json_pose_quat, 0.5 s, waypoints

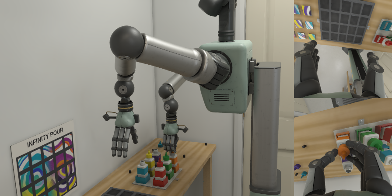R 361 -197 948, -1 0 -100, 16 99 0, 27, tips 0 -21 145, 23 16 145, 0 23 147, -23 15 145. L 392 274 1125, 0 0 -100, 0 -100 0, 126, tips 0 76 145, 23 -74 147, 0 -74 147, -23 -74 147. Base. Camera -158 1394 1575, 37 -91 -20, -93 -37 -4
{"right": {"position": [0.361, -0.197, 0.948], "rotation": [0.003, -0.082, -0.997, 0.000], "gripper": 0.027, "thumb": [0.000, -0.021, 0.145], "index": [0.023, 0.016, 0.145], "middle": [0.000, 0.023, 0.147], "ring": [-0.023, 0.015, 0.145]}, "left": {"position": [0.392, 0.274, 1.125], "rotation": [0.001, -1.000, 0.000, 0.001], "gripper": 0.126, "thumb": [0.000, 0.076, 0.145], "index": [0.023, -0.074, 0.147], "middle": [0.000, -0.074, 0.147], "ring": [-0.023, -0.074, 0.147]}, "base": [0.000, 0.000, 0.000]}

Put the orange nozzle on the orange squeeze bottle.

{"right": {"position": [0.359, -0.196, 0.947], "rotation": [0.003, -0.585, -0.811, 0.000], "gripper": 0.012, "thumb": [0.000, -0.015, 0.143], "middle": [0.000, 0.013, 0.144]}, "left": {"position": [0.392, 0.275, 1.125]}}
